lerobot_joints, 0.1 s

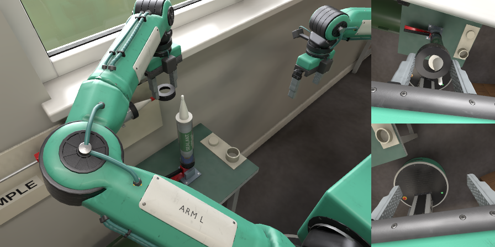R joints 114 52 -87 124 -66 99 -106, 431 -211 341, 0 1 -100, 0 -100 -1, 110. L joints 126 35 -106 86 118 -97 59, 610 200 417, 0 -1 -100, 19 -98 1, 58. Torso joints 494. Base. Camera 98 443 844, 60 -36 -71, -55 -83 -5
{"right_j1.pos": 114.0, "right_j2.pos": 52.5, "right_j3.pos": -87.1, "right_j4.pos": 123.6, "right_j5.pos": -65.6, "right_j6.pos": 99.3, "right_j7.pos": -106.4, "right_grip.pos": 100, "left_j1.pos": 125.7, "left_j2.pos": 35.1, "left_j3.pos": -105.8, "left_j4.pos": 85.6, "left_j5.pos": 118.2, "left_j6.pos": -97.2, "left_j7.pos": 59.5, "left_grip.pos": 52, "t1.pos": 494.2, "forward.pos": 0.0, "left.pos": 0.0, "turn_left.pos": 0.0}

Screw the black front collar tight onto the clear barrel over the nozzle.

{"right_j1.pos": 114.0, "right_j2.pos": 52.5, "right_j3.pos": -87.1, "right_j4.pos": 123.6, "right_j5.pos": -65.6, "right_j6.pos": 99.4, "right_j7.pos": -106.4, "right_grip.pos": 100, "left_j1.pos": 128.0, "left_j2.pos": 34.0, "left_j3.pos": -104.0, "left_j4.pos": 87.3, "left_j5.pos": 120.5, "left_j6.pos": -99.0, "left_j7.pos": 60.3, "left_grip.pos": 44, "t1.pos": 493.3, "forward.pos": 0.0, "left.pos": 0.0, "turn_left.pos": 0.0}
